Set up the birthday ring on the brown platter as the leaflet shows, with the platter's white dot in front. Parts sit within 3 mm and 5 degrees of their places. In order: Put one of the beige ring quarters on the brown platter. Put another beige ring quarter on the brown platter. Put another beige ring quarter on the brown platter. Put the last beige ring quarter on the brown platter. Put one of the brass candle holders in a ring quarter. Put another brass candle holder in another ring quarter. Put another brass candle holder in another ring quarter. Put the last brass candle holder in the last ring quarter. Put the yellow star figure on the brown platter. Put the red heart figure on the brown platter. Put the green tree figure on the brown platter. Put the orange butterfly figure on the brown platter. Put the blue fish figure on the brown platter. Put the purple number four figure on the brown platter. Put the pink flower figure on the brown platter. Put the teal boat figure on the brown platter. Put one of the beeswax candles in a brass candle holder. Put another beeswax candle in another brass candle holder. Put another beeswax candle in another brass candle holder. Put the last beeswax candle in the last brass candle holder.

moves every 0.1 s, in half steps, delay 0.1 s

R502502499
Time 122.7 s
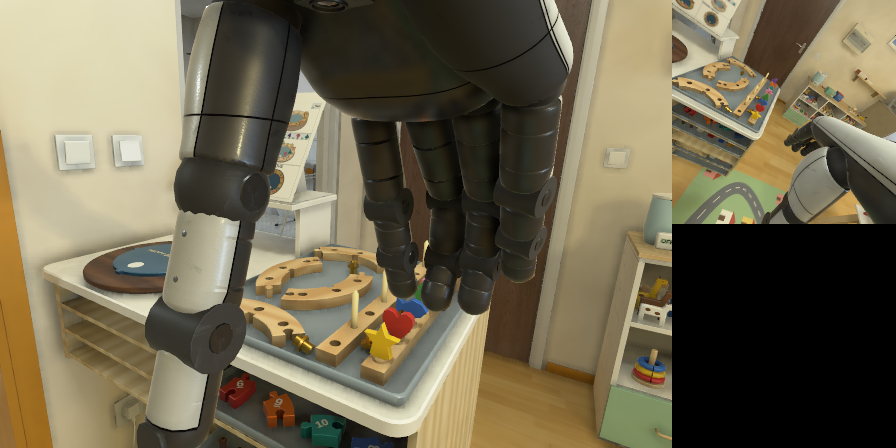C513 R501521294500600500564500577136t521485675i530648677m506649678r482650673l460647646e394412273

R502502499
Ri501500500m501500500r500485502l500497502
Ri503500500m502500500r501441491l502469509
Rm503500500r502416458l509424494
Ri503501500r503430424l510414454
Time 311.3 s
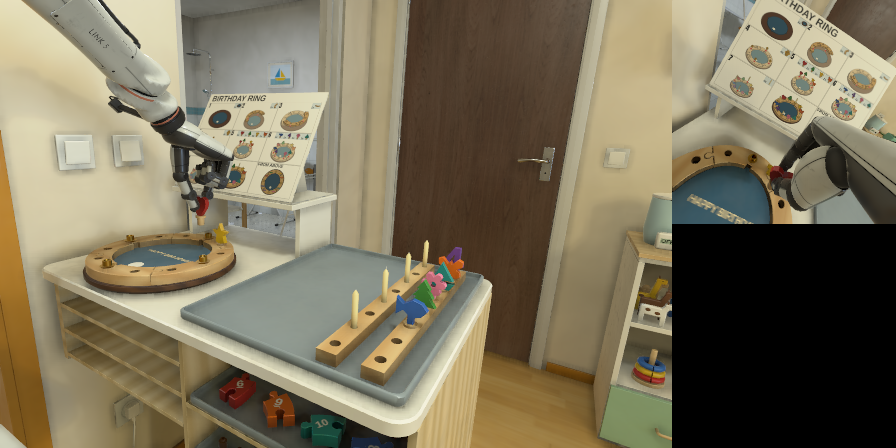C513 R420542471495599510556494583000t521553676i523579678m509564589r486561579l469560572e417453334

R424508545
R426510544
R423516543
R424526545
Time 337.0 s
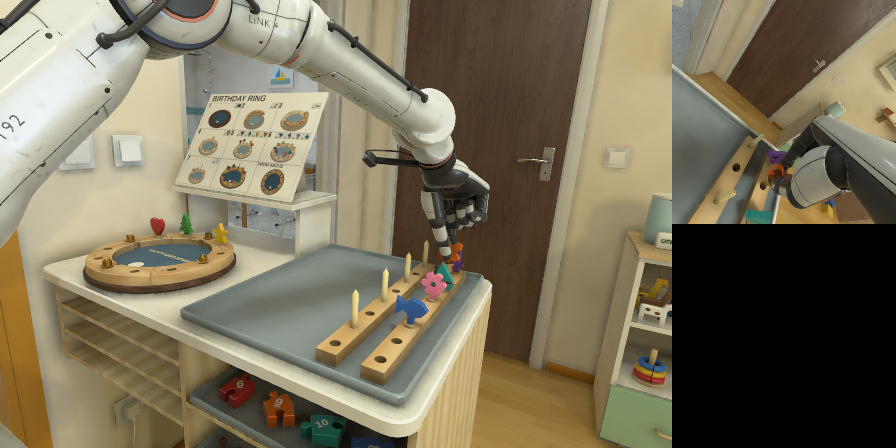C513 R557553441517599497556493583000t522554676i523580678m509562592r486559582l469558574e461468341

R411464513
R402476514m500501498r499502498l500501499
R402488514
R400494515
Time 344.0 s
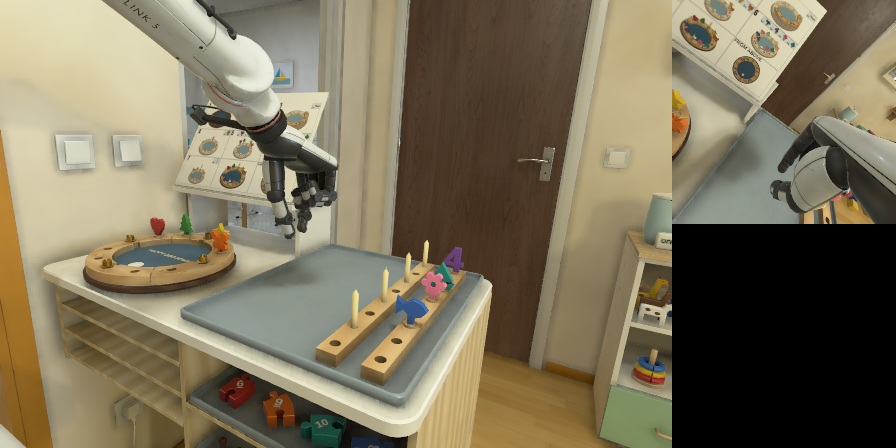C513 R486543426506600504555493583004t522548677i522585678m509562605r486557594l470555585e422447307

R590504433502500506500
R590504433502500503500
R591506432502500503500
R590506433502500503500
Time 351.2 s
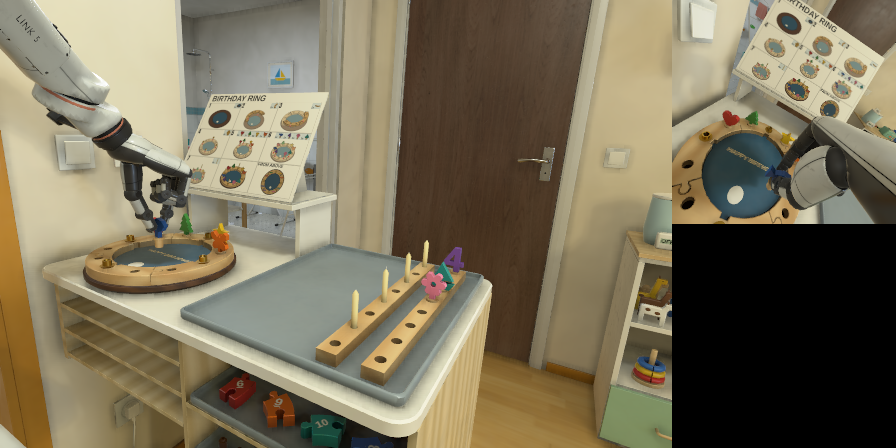C513 R407548446496599511556493583000t522553676i524580678m509564589r485561579l469559573e417447312

R408500540
R408502540
R409504538
R413510536
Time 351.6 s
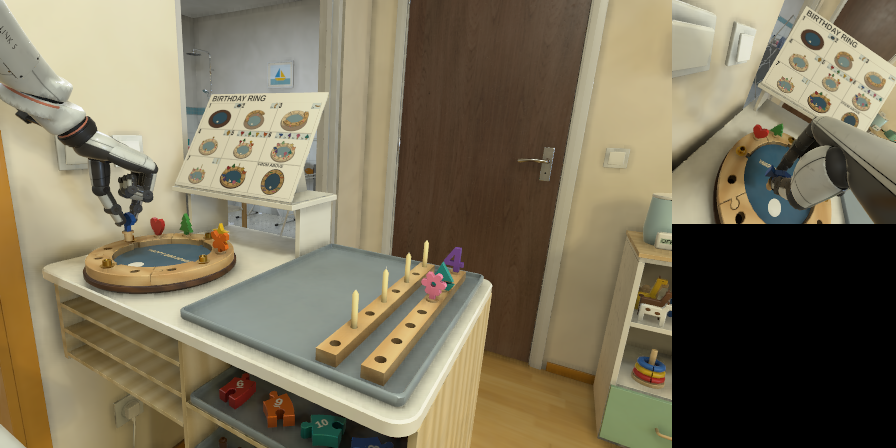C513 R384548457496599511555493583000t523553676i524580678m509564589r485561579l469559573e409451327

R426518531
R452526520
R479530508
R496518501
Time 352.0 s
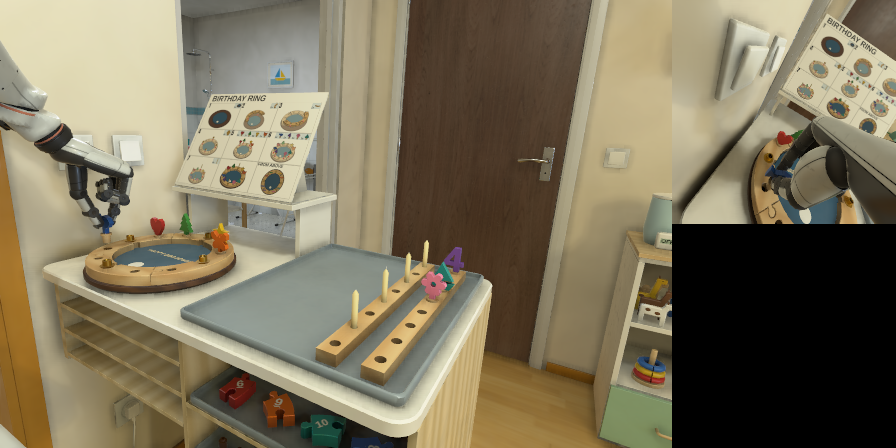C513 R372553462496599511556493583000t523553676i524580678m509564589r485561579l469559573e404455335

hold
hold
R503502498
hold
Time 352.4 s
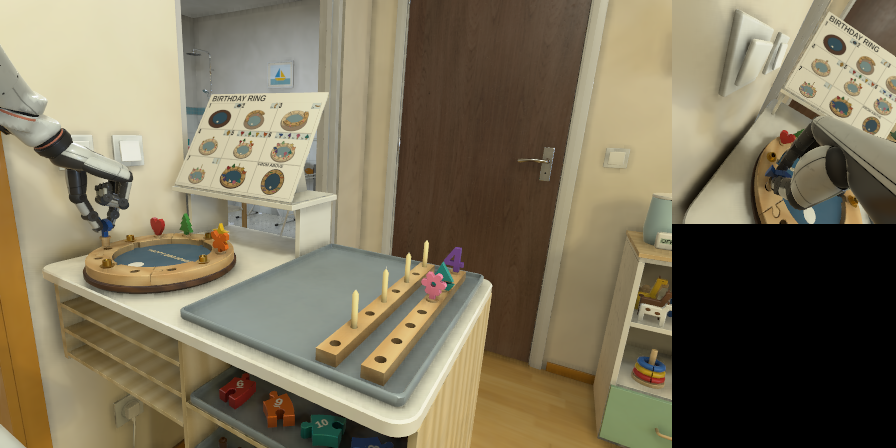C513 R372554462495599511555493583000t523553676i524580678m509564589r485561579l469559573e404455335

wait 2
R504502499
R506506501
R504510499
R503510498
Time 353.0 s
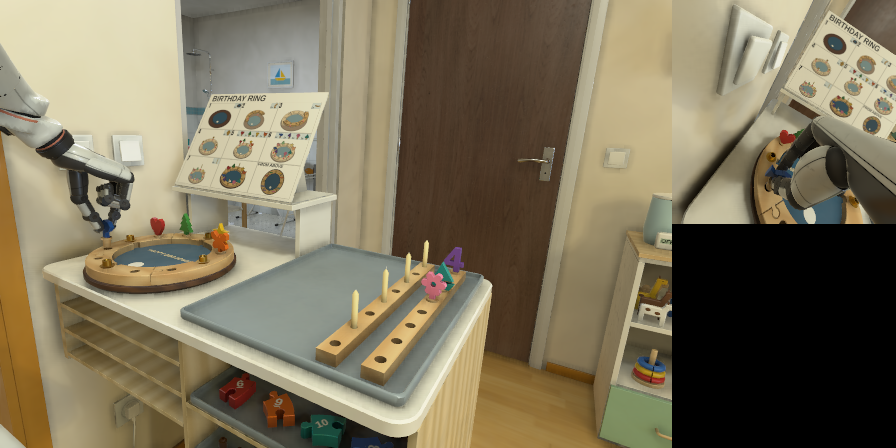C513 R372555462495599511555493583000t523553676i524580678m509564589r485561579l469559573e404455336

R503510498
R502510499
R500510497
R500508497
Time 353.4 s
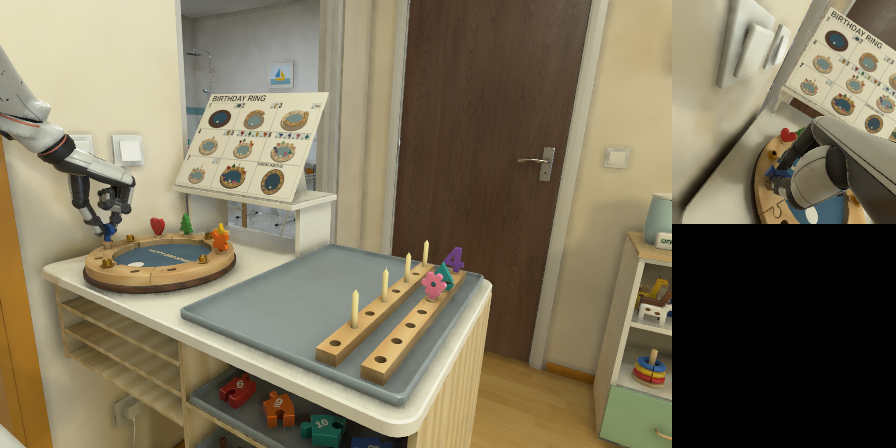C513 R373557462495599511555493583000t523553676i524580678m509564589r485561579l469559573e403455336

R502508499
R503510498
R502510496
R500506497
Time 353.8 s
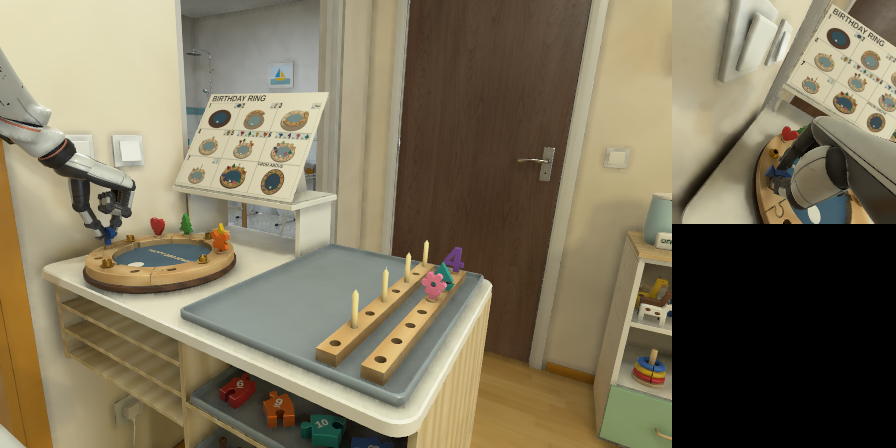C513 R373559462495599511555493583000t523553676i524580678m509564589r485561579l469559573e403456337

R500504497
hold
hold
hold
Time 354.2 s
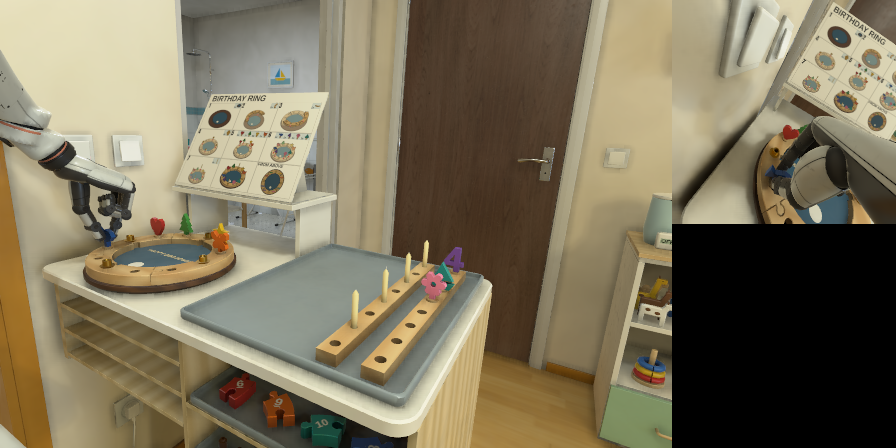C513 R372560462495599511555493583000t523553676i524580678m509564589r485561579l469559573e403456337

Rt501504499i500496499
Rt500501500i500499500l500500501
Rt500499500i500501500l500500501
Rt500498500i500501500l501500500
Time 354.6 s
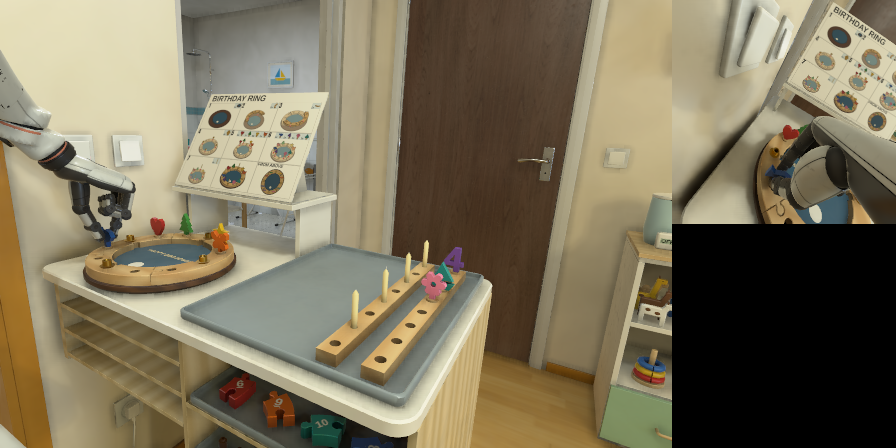C513 R372560462495599511555493583000t523552677i523581679m509564589r485561579l468559573e403456337

Rt500498500i500502500l501500500
Rt500497500i500503500
hold
Ri499503500m500501504r500499502l501498503
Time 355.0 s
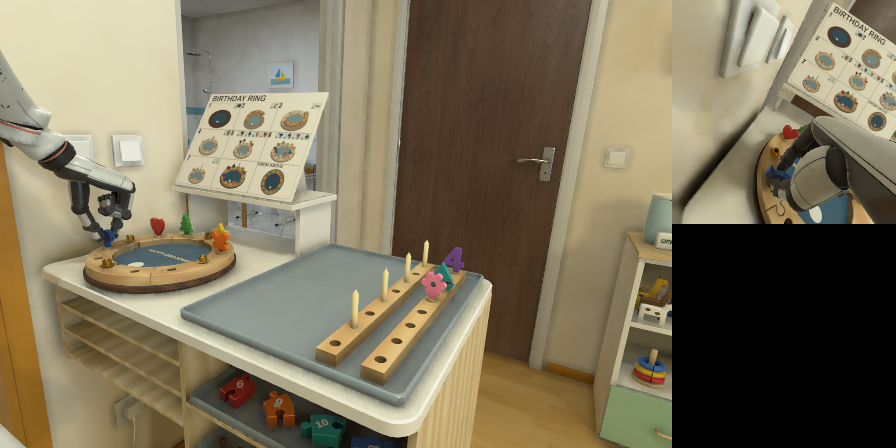C513 R372560462495599511555493583003t522549677i523583678m509564589r485561579l469559573e403456337

Rt499499500m500498509r501497509l501497505
Rm500495509r500498506l501498508
R503492498m499498509r500499504l501499506
R503476498m499502505r500498505l501499505
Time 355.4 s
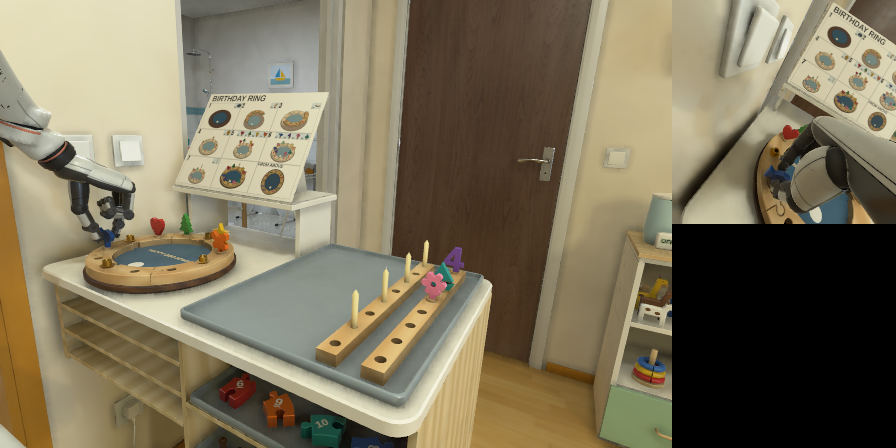C513 R372559462495599511555493583004t522548677i523585679m509560599r486558587l469556580e403456337

R502462499m499502505l501499503
R500456497r500498504l501500503
R510452497r500500503
R529450496m500499502r500501502
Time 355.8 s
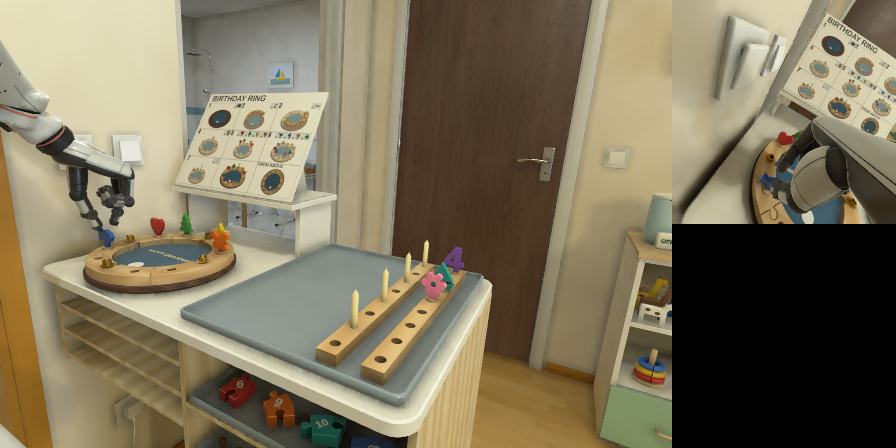C513 R373550462495599511555493583005t522548677i523585678m508562604r486556592l470555584e405454334

R558456495r500501502
R587466494r500501501
R606480493499500498500
R610490492
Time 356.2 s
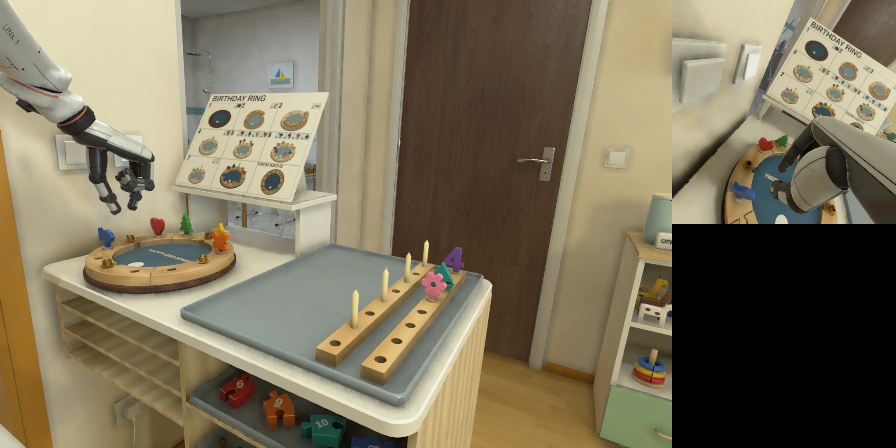C513 R387542462495599511555493583004t522548677i523585678m509562605r486557594l470556584e409452329

R607498492499500498500
R610500492
R613502492500502497500
R610502492499502496500
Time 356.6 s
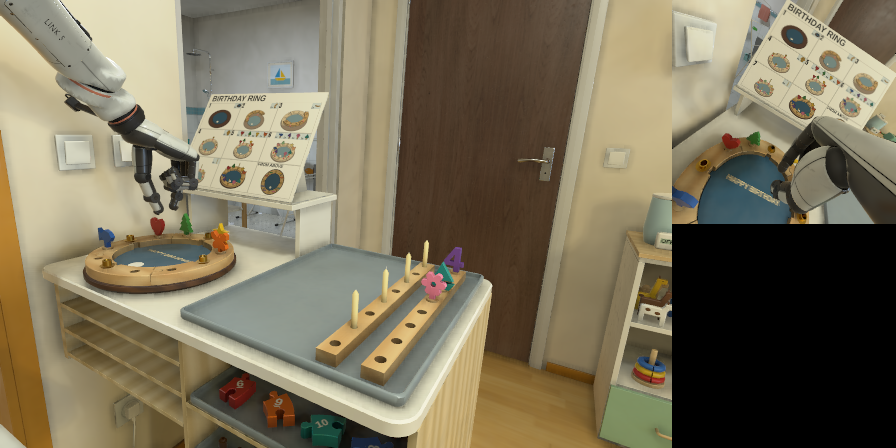C513 R414542460496599510555494583004t522548677i523585678m509562605r486557594l470556584e417449323

R609502493
R610502492
R612502491
R610500492500502497500
